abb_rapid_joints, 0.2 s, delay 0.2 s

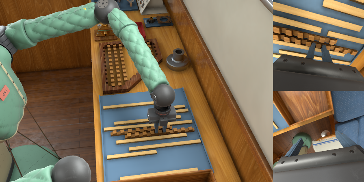R joints 7 106 8 111 110 -97 23, 568 -609 1074, 0 0 -100, 0 -100 0, 110. L joints 108 6 -112 78 112 -74 162, 828 -172 881, 0 0 -100, 99 11 0, 23. Torso joints 510. Base. Camera 706 -941 1871, 2 71 -70, 100 -2 0
T_ROB_R: MoveAbsJ [6.8,105.7,7.5,111.4,109.6,-97.0,22.7], vmax, fine, tool0;
T_ROB_R: g_MoveTo 110.0;
T_ROB_L: MoveAbsJ [108.1,5.8,-112.4,78.2,112.5,-74.3,162.2], vmax, fine, tool0;
T_ROB_L: g_MoveTo 22.7;
Set_torso [510.0];
Set_base [0.0,0.0,0.0];

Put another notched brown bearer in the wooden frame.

T_ROB_R: MoveAbsJ [6.9,105.6,7.5,111.4,109.6,-97.1,22.7], vmax, fine, tool0;
T_ROB_L: MoveAbsJ [107.6,5.8,-112.6,78.4,111.9,-73.8,162.4], vmax, fine, tool0;
T_ROB_L: g_MoveTo 22.2;
